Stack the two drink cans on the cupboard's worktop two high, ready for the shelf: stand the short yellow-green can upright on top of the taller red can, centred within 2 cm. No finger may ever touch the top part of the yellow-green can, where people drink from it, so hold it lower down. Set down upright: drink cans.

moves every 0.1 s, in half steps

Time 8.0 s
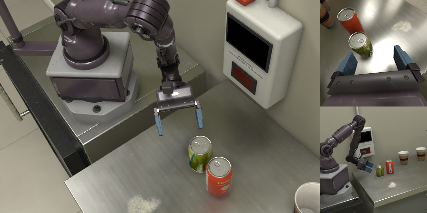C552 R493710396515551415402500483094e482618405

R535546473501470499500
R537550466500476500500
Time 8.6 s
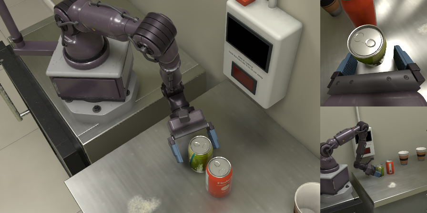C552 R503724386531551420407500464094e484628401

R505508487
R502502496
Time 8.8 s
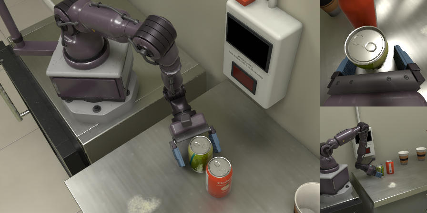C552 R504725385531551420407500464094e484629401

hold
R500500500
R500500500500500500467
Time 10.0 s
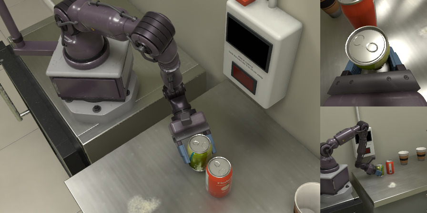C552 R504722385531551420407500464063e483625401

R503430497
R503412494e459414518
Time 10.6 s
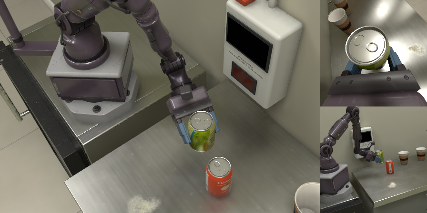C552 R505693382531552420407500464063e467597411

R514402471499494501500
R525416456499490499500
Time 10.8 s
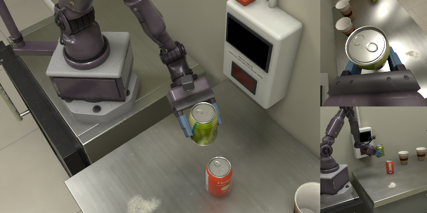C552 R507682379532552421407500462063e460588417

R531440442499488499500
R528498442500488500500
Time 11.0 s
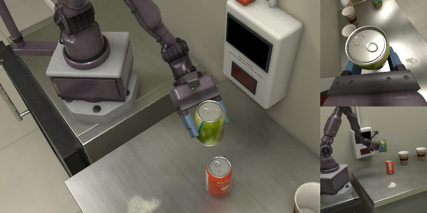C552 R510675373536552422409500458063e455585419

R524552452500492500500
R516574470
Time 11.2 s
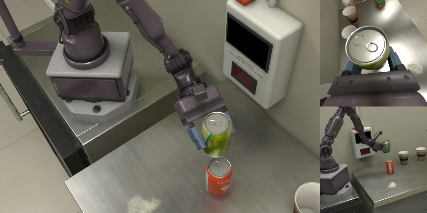C552 R513680367538552424411500455063e458590413

R508570488
R503554497
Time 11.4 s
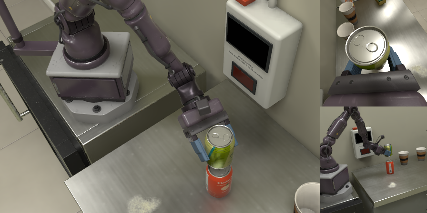C552 R514688366538552424411500455063e462596407

R500536500
R499520501
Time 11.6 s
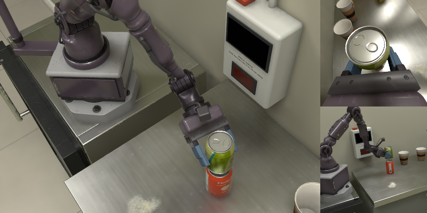C552 R514692366539552424411500455063e463599405

R500510500
R500504500
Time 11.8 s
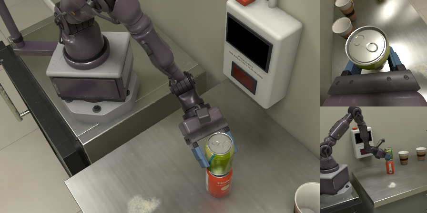C552 R514693366539552424411500455063e464600404

hold
hold
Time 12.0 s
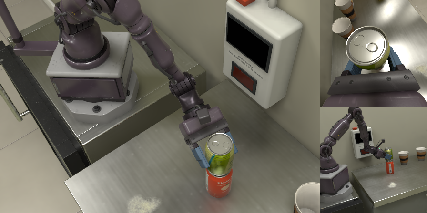C552 R514694366539552424411500455063e464600404

hold
R500500500
R500504500
R500508500
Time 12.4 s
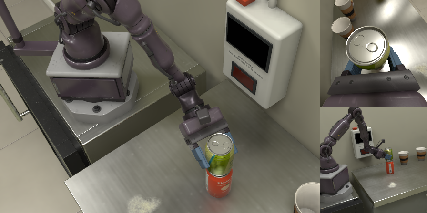C552 R514694366539552424411500455063e464601404

R500510500
R500508500
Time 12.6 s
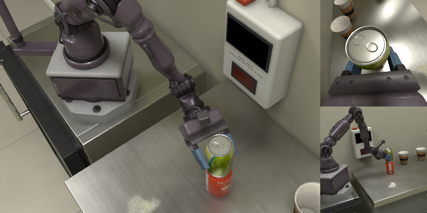C552 R514695366539552424411500455063e465602403

R500508500
R500508500
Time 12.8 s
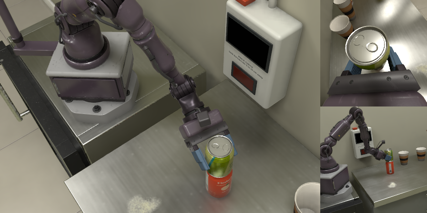C552 R514696366539552424411500455063e465602403

R501508501
R501508501
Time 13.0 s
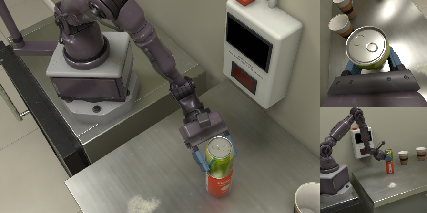C552 R514697366539552424411500455063e466603402

R500510500
R500510500
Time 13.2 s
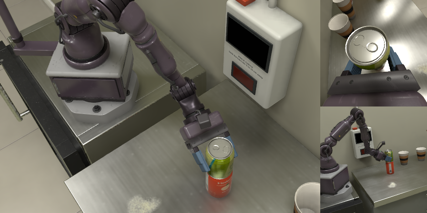C552 R515698365539551423411500455063e466604402

R500500500500500500500
R499500501
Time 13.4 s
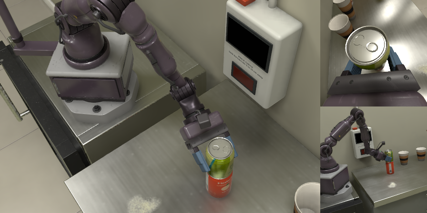C552 R514698366539551423411500455063e466604402

hold
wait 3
R500500500501500501531
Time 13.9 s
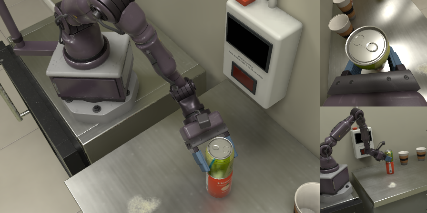C552 R514698366539551423411500455063e466604402

hold
R499500501
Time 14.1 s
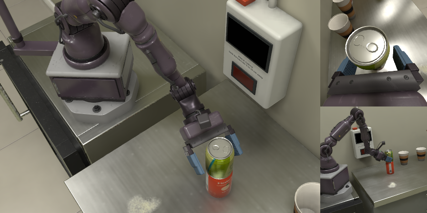C552 R514698366539552424411500455094e466604402

hold
R500500500
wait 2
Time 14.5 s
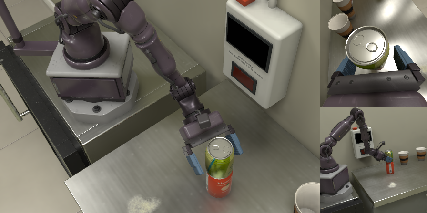C552 R514698366539552424411500455094e466604402

R494496511
R487490525
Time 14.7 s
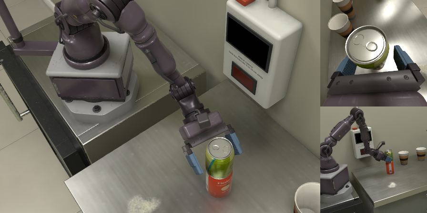C552 R514698367539552424411500455094e466603402

R481480542
R475470550501500501500
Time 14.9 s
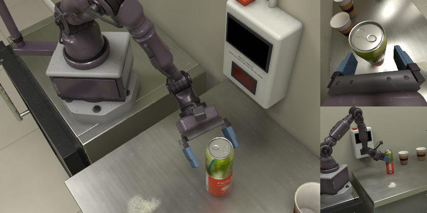C552 R512696371539552424411500455094e465601404

R473460554511500506500
R473452554519500509500
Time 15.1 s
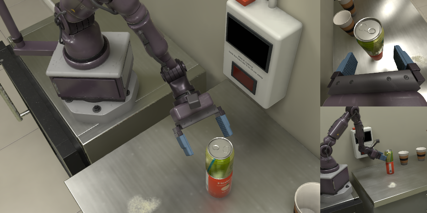C552 R509691377538555426411500455094e462595409

R475448547524500511500
R481450539521500511500
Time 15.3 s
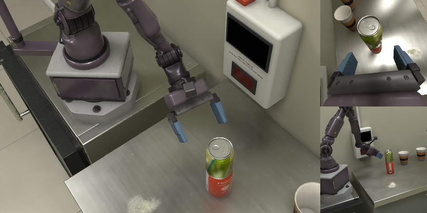C552 R506686382535563431411500455094e457587417

R489460526514500506500
R494472514
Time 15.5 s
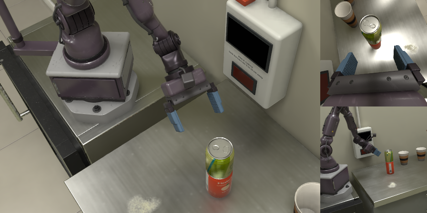C552 R504681385534567434411500455094e452582424

R497486506
R500496503
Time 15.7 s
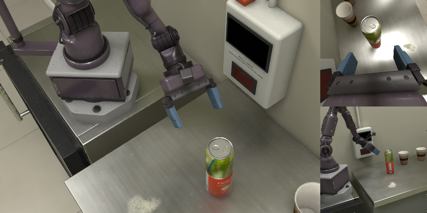C552 R504679386533568435411500455094e451581426

hold
hold
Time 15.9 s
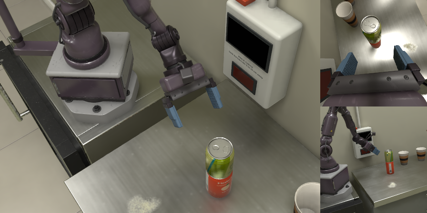C552 R504679386533568435411500455094e451581426

hold
hold
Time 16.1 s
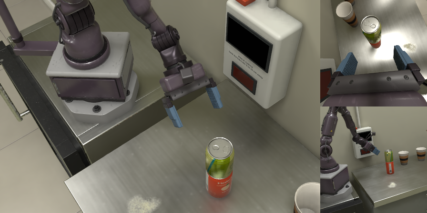C552 R504679386533568434411500455094e451581426

hold
hold
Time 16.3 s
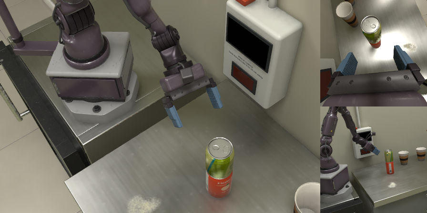C552 R504679386533568434411500455094e451581426

hold
hold
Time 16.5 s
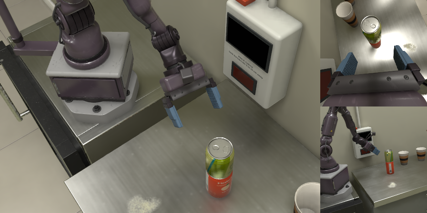C552 R504679386533568434411500455094e451581426

done
